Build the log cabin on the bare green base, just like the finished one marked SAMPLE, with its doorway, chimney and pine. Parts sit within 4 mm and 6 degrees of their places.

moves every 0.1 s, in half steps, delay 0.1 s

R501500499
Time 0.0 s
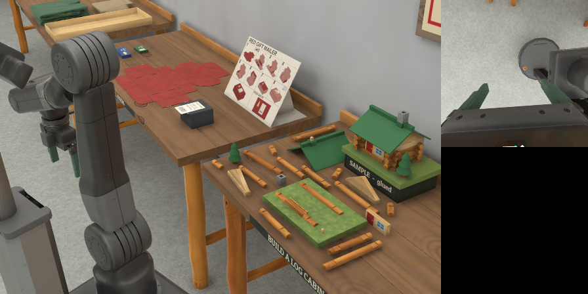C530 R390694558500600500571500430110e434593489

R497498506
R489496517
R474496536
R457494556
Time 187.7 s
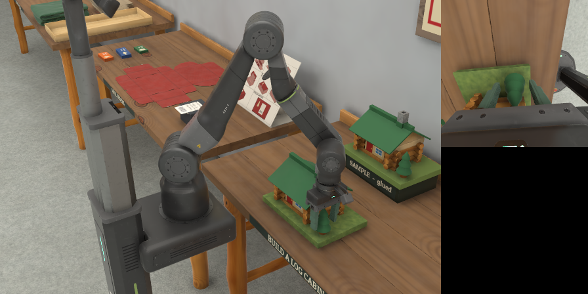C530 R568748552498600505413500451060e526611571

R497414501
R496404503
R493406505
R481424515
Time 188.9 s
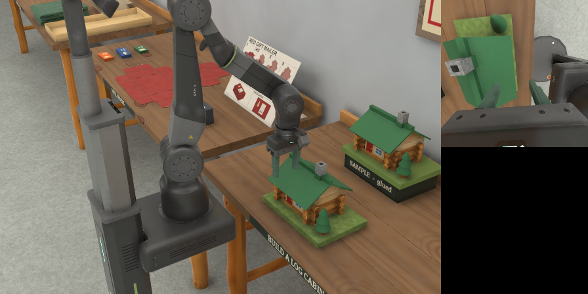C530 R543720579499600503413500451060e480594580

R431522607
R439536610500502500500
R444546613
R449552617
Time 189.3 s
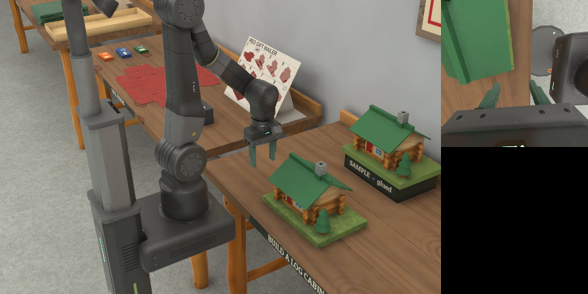C530 R526726605500600501413500451060e474593583

R454552620502500501500
R458550620500500500500
R464544618
R471536608
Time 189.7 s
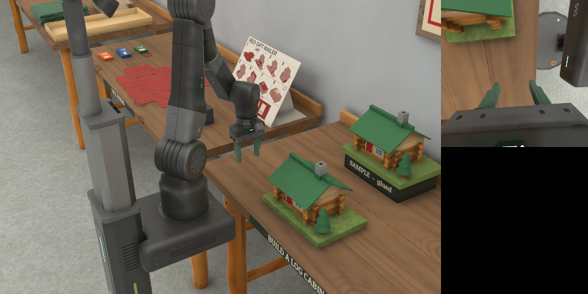C530 R516737631500600499413500451060e481596601

R480528590502500501500
R487518563
R494510539
R498504517
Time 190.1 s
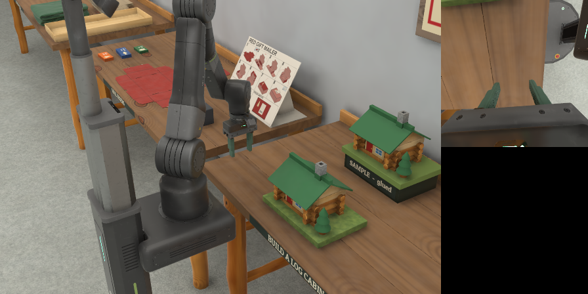C530 R512742647500600499413500451060e482601616

R500502504
hold
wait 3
R501500498
R502500496
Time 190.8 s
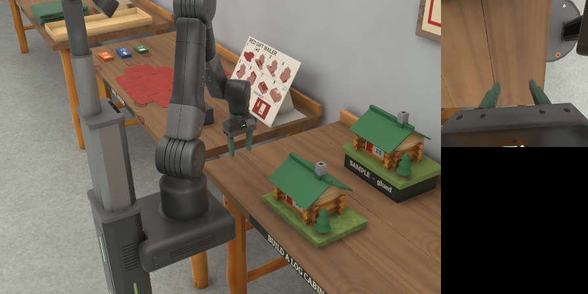C530 R512743649500600500413500451060e482602618

hold
hold
hold
hold
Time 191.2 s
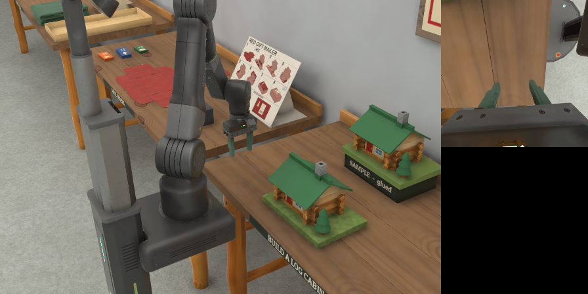C530 R512743649500600500413500451060e483602618

hold
hold
hold
hold
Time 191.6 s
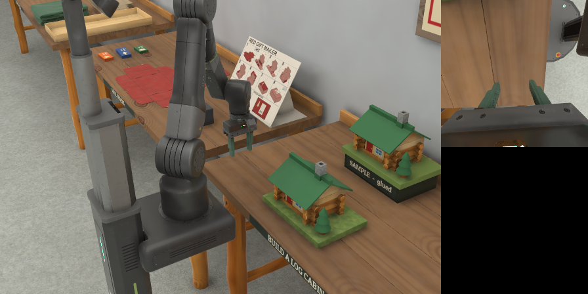C530 R512743649500600500413500451060e483602618

hold
hold
hold
hold
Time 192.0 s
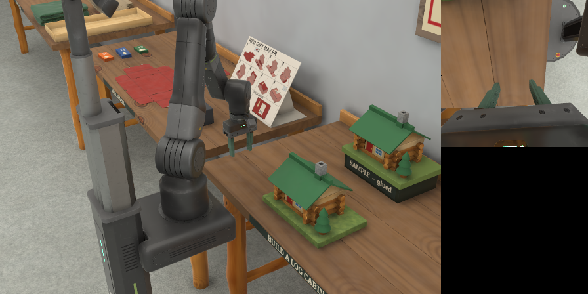C530 R512743649500600500413500451060e483602618

done
